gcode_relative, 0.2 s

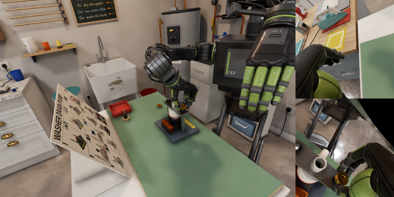R 460 -123 159, 2 2 -100, -95 31 -1, 18, tips 14 29 124, 25 62 126, 6 62 125, -10 43 56, -22 41 51. L 526 96 304, 0 0 -100, -100 0 0, 96, tips 15 12 123, 21 -106 124, 4 -106 125, -13 -107 122, -28 -104 102. Base. Camera 911 131 496, -62 -61 -49, -64 76 -12

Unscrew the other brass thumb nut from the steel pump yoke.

T1 G91 G1 X0.0 Y0.4 Z-0.2 A0.1 B0.0 C18.0 S3.0
T2 G91 G1 X-0.2 Y-0.5 Z0.1
